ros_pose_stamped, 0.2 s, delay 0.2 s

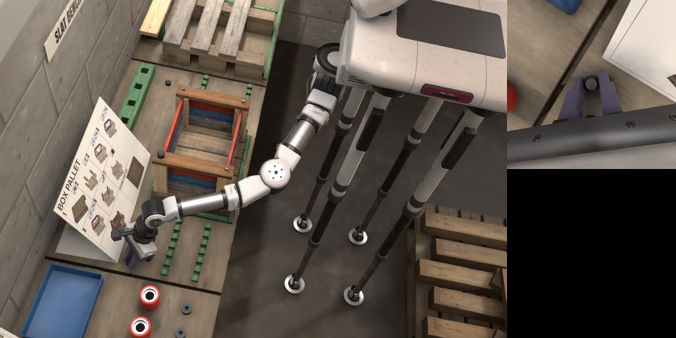R 730 572 19, 28 29 -92, 71 -70 0, 21. Base. Camera 413 1268 1583, 0 -59 -81, -98 -17 12
pose: {position: {x: 0.7302, y: 0.5723, z: 0.0185}, orientation: {x: -0.903, y: -0.377, z: -0.189, w: 0.079}}
gripper: {position: 0.0210}
base: {forward: 0.0000, left: 0.0000, turn_left: 0.000}

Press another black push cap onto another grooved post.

pose: {position: {x: 0.7074, y: 0.5493, z: 0.0688}, orientation: {x: -0.939, y: -0.290, z: -0.173, w: 0.069}}
gripper: {position: 0.0000}
base: {forward: 0.0000, left: -0.0002, turn_left: 0.000}
